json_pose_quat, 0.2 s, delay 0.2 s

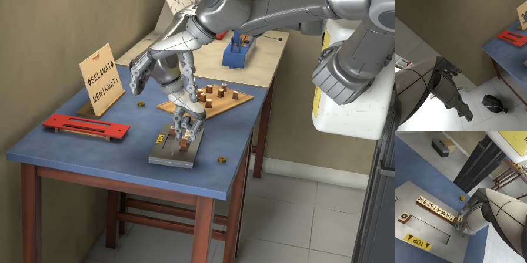R 470 22 62, 14 1 -99, -99 -6 -14, 4, tips 16 36 134, 17 64 135, 7 48 67, -11 47 60. L 445 401 332, 0 0 -100, -100 0 0, 104, tips 9 10 133, 25 -112 135, 6 -113 135, -11 -113 131. Base. Camera 152 1683 815, 15 -90 -40, -97 -21 9
{"right": {"position": [0.470, 0.022, 0.062], "rotation": [0.050, -0.725, 0.685, -0.047], "gripper": 0.004, "thumb": [0.016, 0.036, 0.134], "index": [0.017, 0.064, 0.135], "middle": [0.007, 0.048, 0.067], "ring": [-0.011, 0.047, 0.060]}, "left": {"position": [0.445, 0.401, 0.332], "rotation": [0.001, 0.707, -0.707, -0.001], "gripper": 0.104, "thumb": [0.009, 0.010, 0.133], "index": [0.025, -0.112, 0.135], "middle": [0.006, -0.113, 0.135], "ring": [-0.011, -0.113, 0.131]}, "base": [0.000, 0.000, 0.000]}

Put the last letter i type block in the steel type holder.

{"right": {"position": [0.467, 0.019, 0.048], "gripper": 0.000, "thumb": [0.017, 0.052, 0.129], "index": [0.020, 0.048, 0.129], "ring": [-0.011, 0.046, 0.060]}, "left": {"position": [0.446, 0.400, 0.332]}}
